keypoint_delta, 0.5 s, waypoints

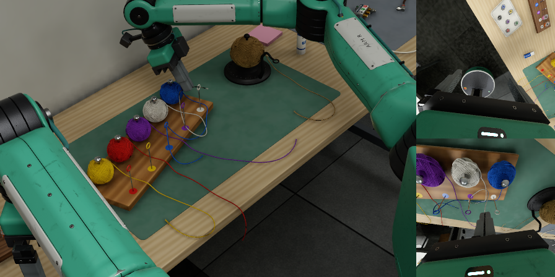R -95 848 1161, 38 92 -10, 24 0 97, 1. L -247 653 534, 0 100 0, 1 0 100, 110. Camera 1763, -4 66 75, 100 5 0

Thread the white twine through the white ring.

R481503506505498501504498510 L500500500500500500499500500
